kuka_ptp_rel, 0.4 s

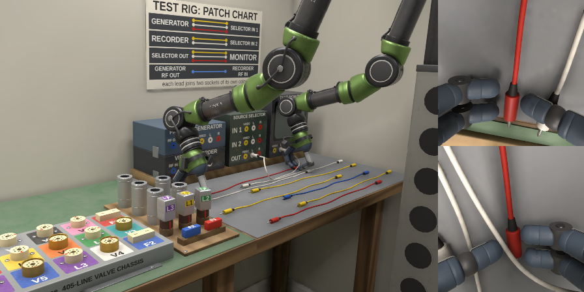R joints -15 9 63 7 -102 21, 439 -132 1, 14 -9 -99, 98 -9 15, 16, tips 0 -16 127, 12 16 130, -12 18 130. L joints 22 13 56 -13 -104 -14, 417 395 1, 4 8 -100, -99 -11 -5, 17, tips 0 17 128, 12 -18 130, -12 -17 130. Torso joints 757. Base. Camera -471 1099 413, 72 -66 -21, -67 -74 3

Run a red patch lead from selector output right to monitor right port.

R: PTP_REL {A1 -0.54, A2 0.76, A3 -2.23, A4 0.23, A5 1.54, A6 0.31}
R: GRIP(18.6)
R: SET_thumb({thumb_x 0.0, thumb_y -6.3, thumb_z 3.9})
R: SET_index({index_x 0.0, index_y 3.1, index_z 1.9})
R: SET_middle({middle_x 0.0, middle_y 2.4, middle_z 2.1})
L: PTP_REL {A1 0.01, A2 0.54, A3 -1.88, A4 0.08, A5 1.32, A6 0.31}
L: GRIP(19.5)
L: SET_thumb({thumb_x 0.0, thumb_y 0.9, thumb_z 0.9})
